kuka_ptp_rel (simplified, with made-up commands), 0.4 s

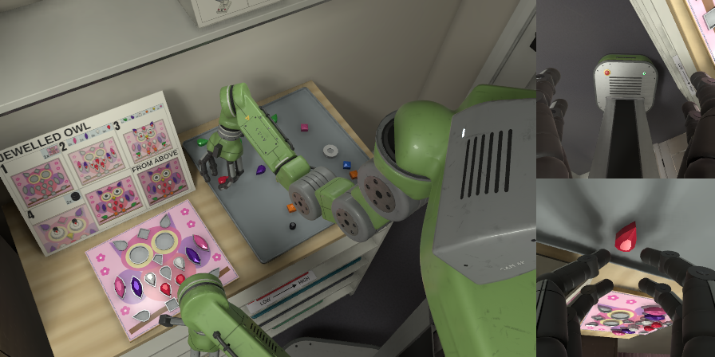R joints 46 14 23 66 147 140 -69, 449 -457 44, 15 33 -93, -90 43 0, 29, tips 18 -22 146, 18 23 146, -18 22 147, -18 -22 146. L joints -32 -34 88 56 124 142 -114, 389 6 135, 0 0 -100, 0 -100 0, 126, tips 18 74 147, 18 -74 147, -18 -74 147, -18 74 147. Torso joints 741. Base. Camera 291 284 1224, 2 -54 -84, -99 -11 5

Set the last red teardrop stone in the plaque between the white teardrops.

R: PTP_REL {A1 -0.06, A2 0.43, A3 -1.47, A4 -0.26, A5 1.65, A6 -2.44, A7 1.60}
R: GRIP(30.0)
R: SET_thumb({thumb_x 0.0, thumb_y -1.0, thumb_z 0.0})
R: SET_middle({middle_x 0.0, middle_y 1.8, middle_z -0.1})
R: SET_ring({ring_x 0.0, ring_y -1.4, ring_z -0.1})
